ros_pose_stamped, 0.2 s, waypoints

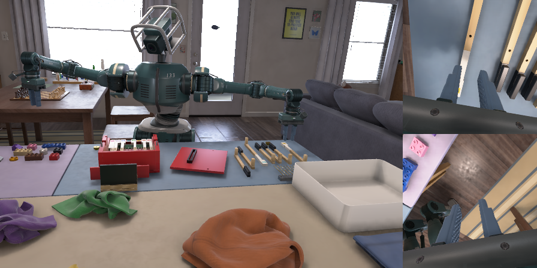R 217 -569 176, 0 0 -100, -43 -90 0, 28. L 200 648 64, 1 0 -100, 17 -99 0, 27. Base. Camera 1622 259 507, -95 -2 -30, -4 100 4
right_pose: {position: {x: 0.2171, y: -0.5691, z: 0.1765}, orientation: {x: -0.975, y: 0.221, z: 0.003, w: 0.002}}
right_gripper: {position: 0.0283}
left_pose: {position: {x: 0.1996, y: 0.6481, z: 0.0645}, orientation: {x: 0.996, y: 0.086, z: 0.004, w: 0.002}}
left_gripper: {position: 0.0266}
base: {forward: 0.0000, left: 0.0000, turn_left: 0.000}

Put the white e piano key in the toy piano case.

right_pose: {position: {x: 0.2171, y: -0.5693, z: 0.1762}, orientation: {x: -0.975, y: 0.221, z: 0.003, w: 0.001}}
left_pose: {position: {x: 0.1982, y: 0.6576, z: 0.0607}, orientation: {x: 0.996, y: 0.086, z: 0.005, w: -0.002}}
base: {forward: -0.0001, left: 0.0001, turn_left: 0.000}
